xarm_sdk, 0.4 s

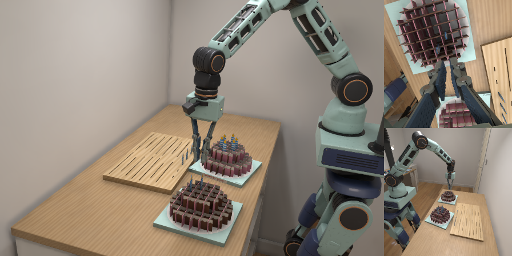R 438 305 180, 1 0 -100, 100 -7 1, 10. Base. Camera 212 1281 669, 24 -90 -37, -96 -28 6
arm.set_servo_cartesian([437.8, 305.5, 180.4, 179.5, -0.3, 86.0])
arm.set_gripper_position(62)
base.move(0.0, 0.0, 0.0)

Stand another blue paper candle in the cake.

arm.set_servo_cartesian([483.7, 221.0, 185.0, 179.8, 0.2, 86.5])
base.move(0.0, 0.1, 0.0)
